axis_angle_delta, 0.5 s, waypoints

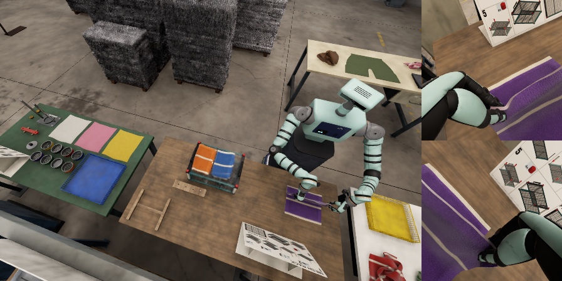R 521 -100 939, -31 0 -95, 95 0 -31, 0, tips 13 32 106, 16 43 106, 2 39 106. L 517 114 939, -28 -42 -86, -95 0 31, 0, tips 14 -31 105, 19 -40 105, 7 -42 106. Base. Camera 1000 -600 2125, -51 -14 -85, -31 95 2

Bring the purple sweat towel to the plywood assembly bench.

right position: 5.4 0.1 -6.0; rotation: 0.18 -0.98 -0.09 0.3; thumb: 0.2 2.5 -1.0; index: 0.0 -1.5 -0.6; middle: 0.2 -0.9 -0.5
left position: 5.4 0.1 -6.0; rotation: 0.13 -0.86 0.50 0.2; thumb: 0.0 -2.4 -1.0; index: -0.4 1.3 -0.7; middle: -0.2 0.9 -0.5
base: 0.0 0.0 0.0
